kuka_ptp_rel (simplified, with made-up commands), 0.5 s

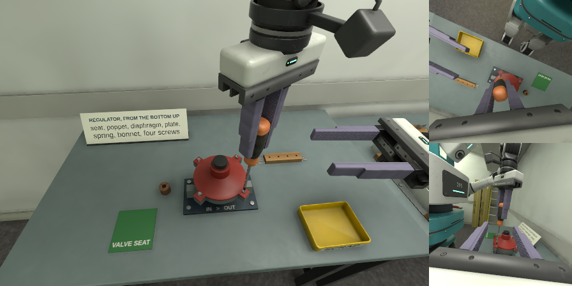R joints 5 66 -6 105 155 -74 97, 375 -201 240, 0 100 0, 100 0 0, 71. L joints 117 1 -90 84 -63 93 -60, 377 -70 252, 0 0 -100, -59 81 0, 29. Torso joints 369. Base. Head 0 46. Camera 151 0 490, 70 0 -72, 0 -100 0

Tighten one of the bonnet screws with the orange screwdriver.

R: PTP_REL {A1 0.00, A2 0.08, A3 0.08, A4 0.08, A5 0.07, A6 0.04, A7 0.08}
L: PTP_REL {A1 6.85, A2 -0.13, A3 -7.94, A4 0.24, A5 7.81, A6 -5.98, A7 59.07}
L: GRIP(0.0)
